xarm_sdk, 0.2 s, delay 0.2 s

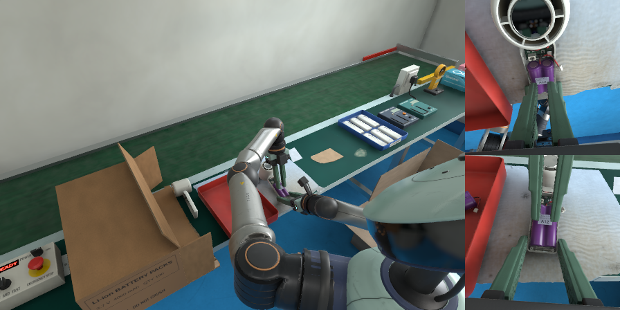R 526 204 14, 61 55 -57, 66 -75 -2, 42. L 552 226 49, -25 -22 -94, 64 -77 1, 13. Camera -219 209 823, 74 20 -64, 24 -97 -2
right.set_servo_cartesian([526.4, 204.0, 14.4, -178.4, -55.1, 40.1])
right.set_gripper_position(447)
left.set_servo_cartesian([551.9, 226.0, 49.4, 179.4, 19.3, 39.8])
left.set_gripper_position(143)

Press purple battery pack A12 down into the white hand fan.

right.set_servo_cartesian([526.4, 204.1, 14.5, -178.4, -55.1, 40.1])
right.set_gripper_position(346)
left.set_servo_cartesian([553.1, 226.8, 43.2, 179.4, 19.3, 39.8])
